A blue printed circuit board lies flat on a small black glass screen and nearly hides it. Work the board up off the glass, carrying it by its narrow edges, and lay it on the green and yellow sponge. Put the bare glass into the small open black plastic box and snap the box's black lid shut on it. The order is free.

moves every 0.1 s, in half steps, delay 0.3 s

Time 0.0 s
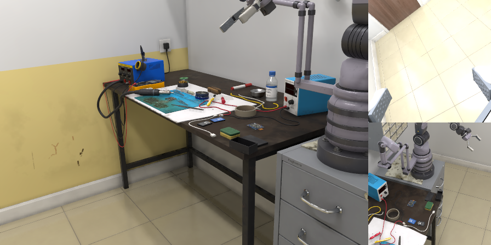C520 R522519443426556463472524593092

hold
R495510506498504495500
R487524518497512488500
R479544534495524478500
R473562552495534469500
R471576566494544462500
R472582578493552459500
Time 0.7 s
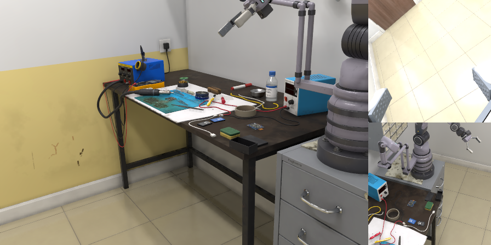C520 R520524447428562468483528594092

R479584587493556459500
R484584594494560462500
R491584598497562465500
R498580598500564467477
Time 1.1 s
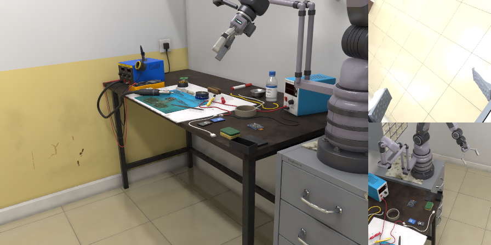C520 R515542463442580488526533591092

R505576597502564468500
R513574599503566470500
R521572601506566474500
R528570600509566476500
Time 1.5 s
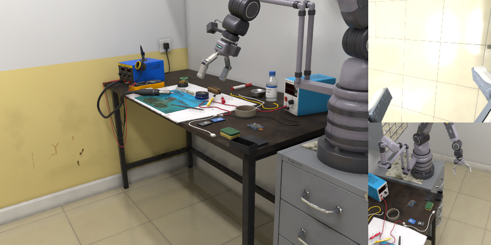C520 R514557482460592506567524571089

R534568596511566477500
R540564594515566478500
R547560593517566479500
R551556593519564483500
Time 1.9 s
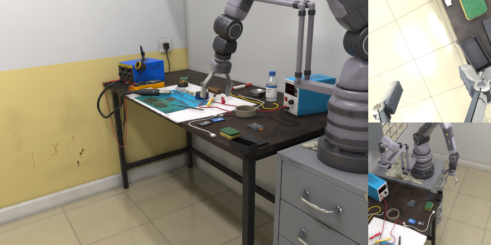C520 R520573503487596524595505530069

R557554589523562484500
R561552586526562483500
R565548582529560485500
R570546577532556484500
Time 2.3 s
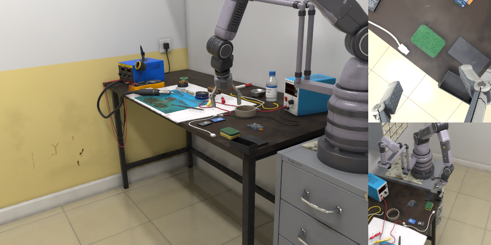C520 R533588525520591536596489476069

R570542571531552486500
R569538564532548489500
R561532553529540490500
R551526542527532490500
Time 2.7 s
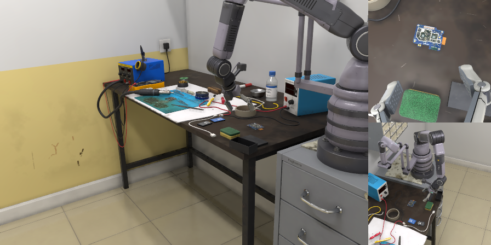C520 R546597540544580540579487440069

R541518530521524492500
R532512522516518494500
R518508513510510498500
hold
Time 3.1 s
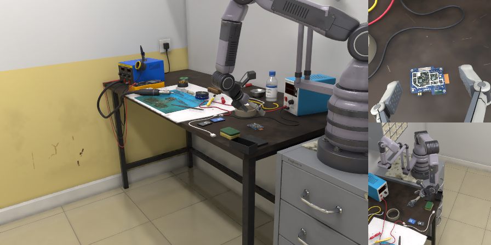C520 R559603551561568541558496419069

hold
R500504500
R494520504500502500500
R488540506
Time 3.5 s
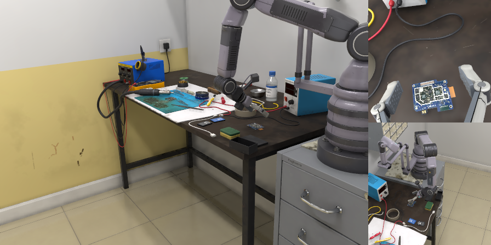C520 R562604553565564541553500415069

R487550505500502500500
R489550504500502500500
R492534503
R497518501
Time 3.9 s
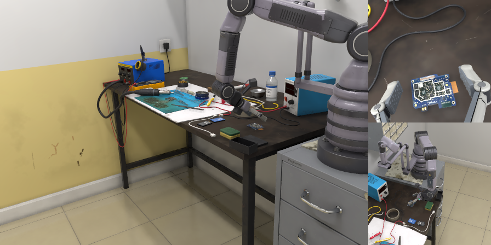C520 R560610554565564540552500414069

hold
hold
hold
R500500500500500500460
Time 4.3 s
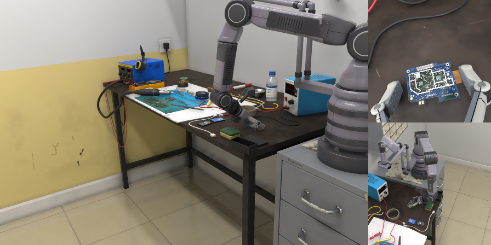C520 R559616554566564539551500414069

R500500500500500500460
R500500500500500500460
R500500500500500500460
R499500502500500500460
R499500502500500500490
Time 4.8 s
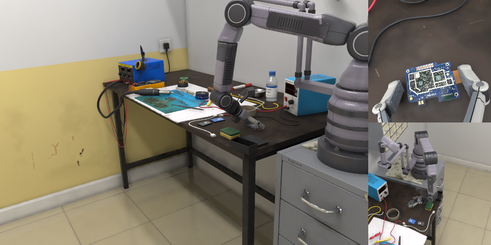C520 R559616554566564539551500414060

R500494500500500500490
R500480500500500500490
R491468491
R476462480
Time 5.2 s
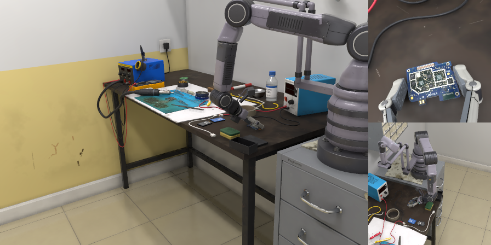C520 R559616554566564539551500414057

R454468463
R429484444
R418498435
R418502435
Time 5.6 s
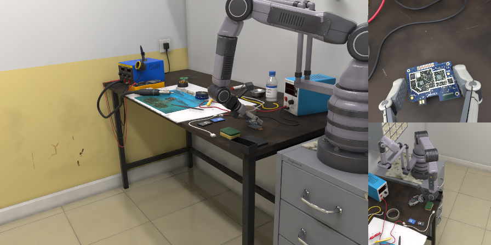C520 R557610552566564539551500414057

R432500443
R451500459
R471500477
R489502490
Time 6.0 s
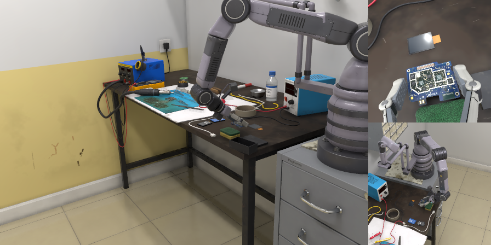C520 R538609538566564540551500414057

hold
R500500500
hold
R500502500
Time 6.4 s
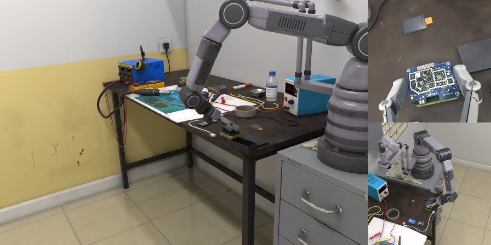C520 R533609534566564540551500414057

R502510501
R504514502
R502510501
R500506500
hold
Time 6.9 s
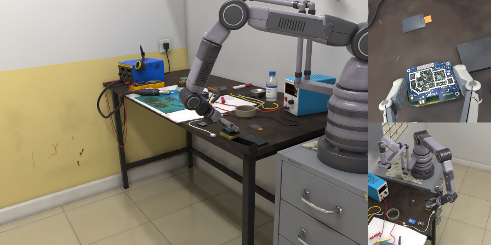C520 R533610534566564540551500414057

hold
hold
R500500500500500500521
hold
hold
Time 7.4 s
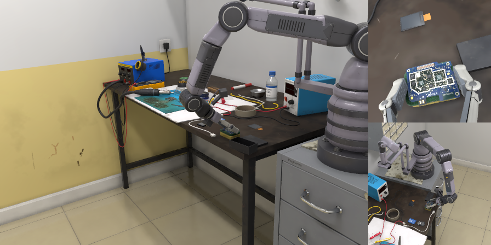C520 R533611534566564540551500414057

hold
hold
hold
R500496500
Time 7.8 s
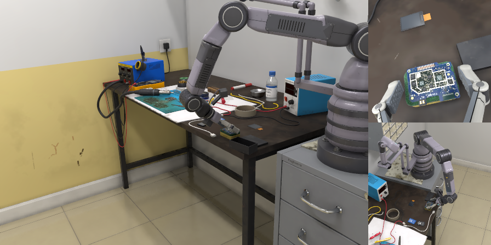C520 R533611534566564540551500414071

R500488500
R508482506499500502500
R521480517498500504500
R538486531496500505478
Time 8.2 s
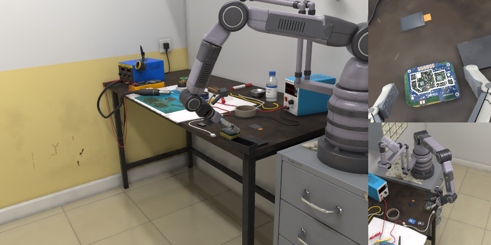C520 R533611534566564540551500414078

R556494546494500508500
R567502554493500510500
R568506557493500510500
R566508553496500509500
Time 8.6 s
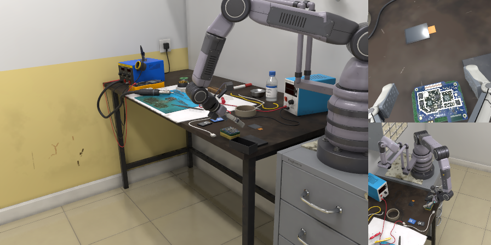C520 R539607539564567538551500414078

R561512549496500509500
R548512538497500507500
R534510527
R519506516499500502500
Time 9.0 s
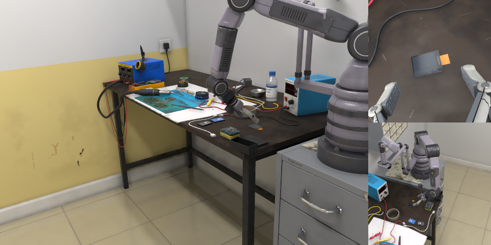C520 R556609551558574534551500414066

hold
R501500503
hold
R500500500
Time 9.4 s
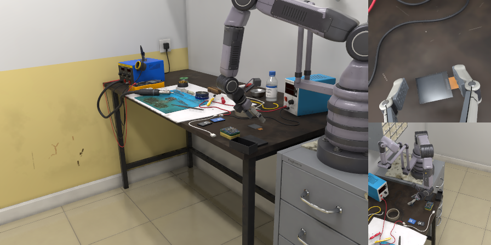C520 R560610555556576534551500414056

R500510500
R500526500
R499530502
R499520502
R500510500
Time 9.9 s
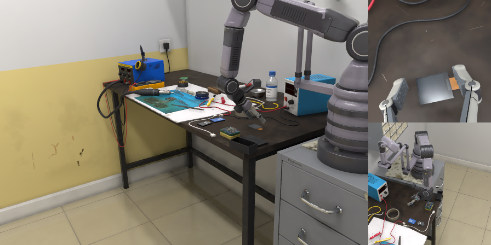C520 R561612555556575534551500414056

hold
hold
hold
R500500500500500500460
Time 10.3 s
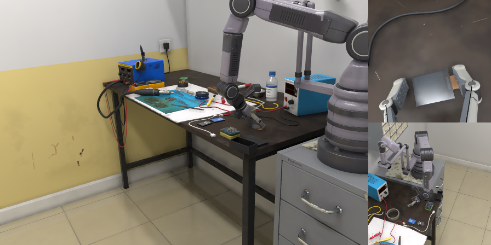C520 R560616555556576534551500414056

R500500500500500500460
R500500500500500500460
R500500500500500500460
R500502500500500500490
R500502500500500500490
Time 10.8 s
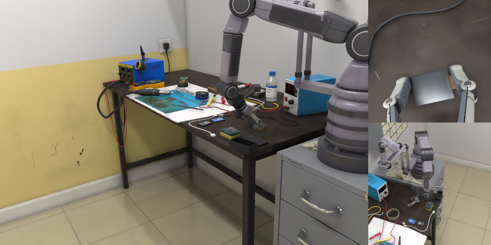C520 R560616555556575534551500414047

R500494500500500500490
R500482500
R498466495
R493456481500498500500
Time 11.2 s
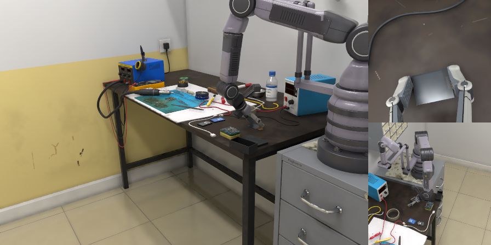C520 R560615555556575534551500414044

R484464459500496500500
R475482431500492500500
R468496414500492500500
R466502409498492499500
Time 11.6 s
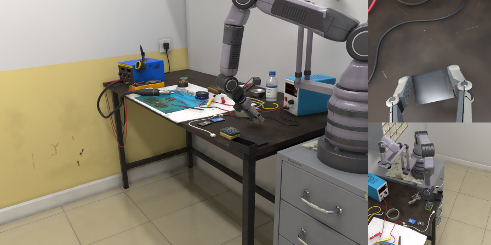C520 R559608551556576535552500415044

R466502409498492499500
R467500407500492500500
R468500409500492500500
R471500417500492500500
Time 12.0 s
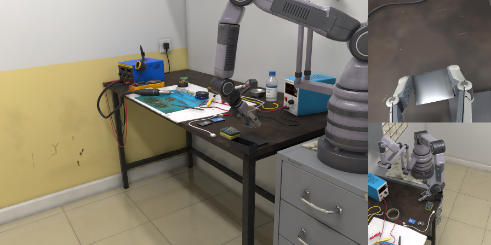C520 R552607535554575538557500418044

R476502433500494500500
R482504454498496499500
R490504475
hold
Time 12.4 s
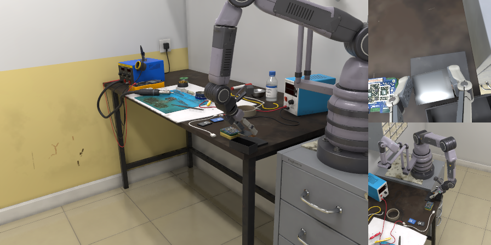C520 R544607515551575542562501422044

hold
R500500500
hold
R497498492503500499500
R492498479507500494500
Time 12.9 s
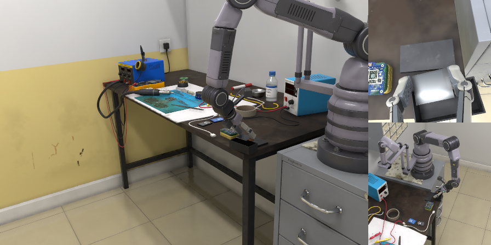C520 R543608512551575541563500422044

R490500473509500491500
R491502478510500489500
R495504487507500490500
R498508495
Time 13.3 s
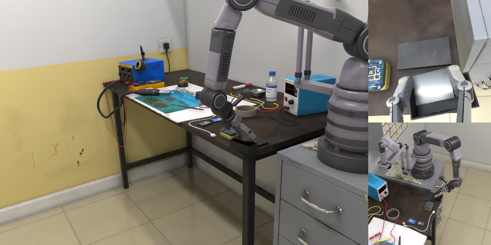C520 R542608509553572544563501422044

R497508496
R495504496
R495504497498500504500
R498506499494500508500
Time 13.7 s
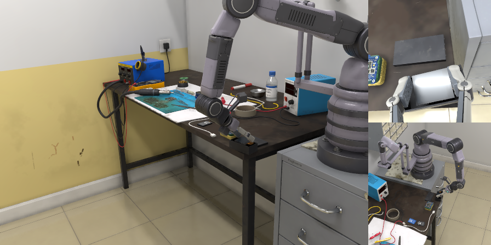C520 R541609506557568546563500422044

R502512501490500511500
R503520504490500511500
R501524503494500508500
R502522501
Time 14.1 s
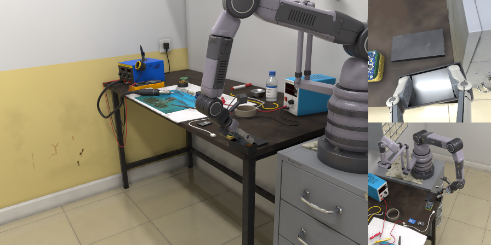C520 R540610506554571545563500422044

R500516500499500502500
R500508500
R500504500
hold
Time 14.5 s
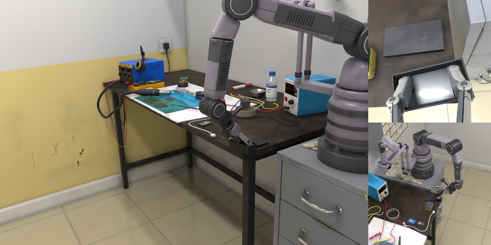C520 R541615506551575542563501422044

hold
R500502500500500500510
R500502500500500500505
hold
hold
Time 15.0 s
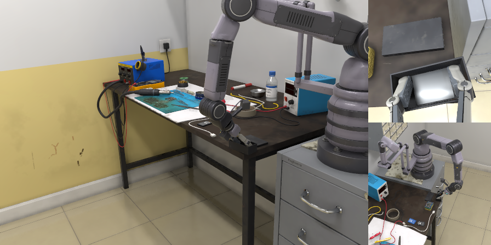C520 R541615506551575542563500422045

R500492500
R500480500
R500470500
R500464500
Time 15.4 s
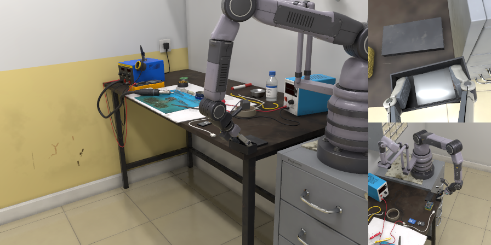C520 R541615506551575541563500422050

R509470509500502500500
R526482525499508502500
R539494543499512502540
R550506557497516501540
